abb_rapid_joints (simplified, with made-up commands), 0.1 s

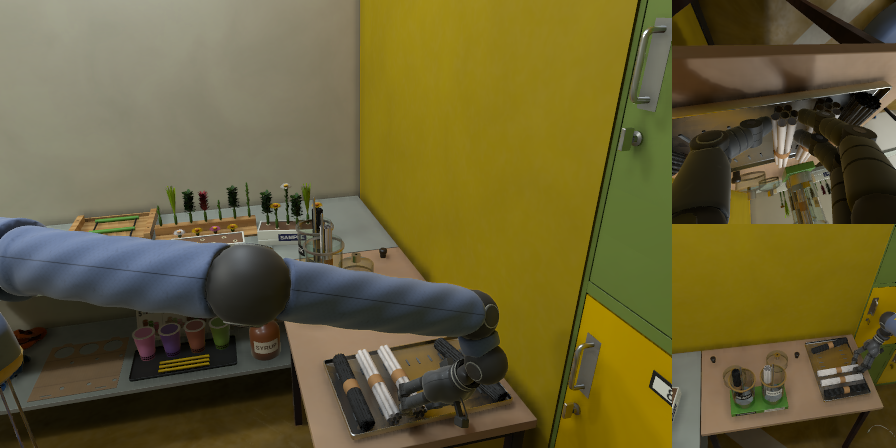R joints -26 96 -8 54 -63 59 -61, 473 -982 796, 30 51 -81, -59 76 26, 29, tips 0 -26 176, 15 26 178, -15 24 178. Torso joints 622. Base. Camera -383 -1161 1603, 84 37 -39, 39 -92 -2
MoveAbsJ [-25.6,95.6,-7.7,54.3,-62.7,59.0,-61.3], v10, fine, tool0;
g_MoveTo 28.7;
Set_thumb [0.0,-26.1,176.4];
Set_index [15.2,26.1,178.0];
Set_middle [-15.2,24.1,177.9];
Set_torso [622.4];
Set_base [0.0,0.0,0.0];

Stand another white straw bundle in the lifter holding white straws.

MoveAbsJ [-22.0,97.5,-9.3,56.5,-66.5,54.3,-60.3], v150, fine, tool0;
g_MoveTo 13.8;
Set_thumb [0.0,-17.0,173.8];
Set_index [15.2,18.8,176.2];
Set_middle [-15.2,17.4,176.1];
